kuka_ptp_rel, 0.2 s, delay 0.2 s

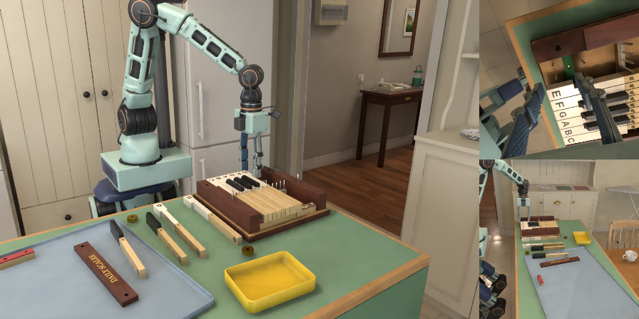R joints -2 16 37 114 -12 54 -44, 370 235 75, -1 0 -100, 100 -1 -1, 58. Torso joints 303. Base. Camera 1254 -379 472, -79 52 -32, 55 84 0

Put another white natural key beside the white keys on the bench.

PTP_REL {A1 -0.03, A2 0.09, A3 -0.02, A4 -0.03, A5 -0.07, A6 -0.01, A7 0.06}
GRIP(17.9)
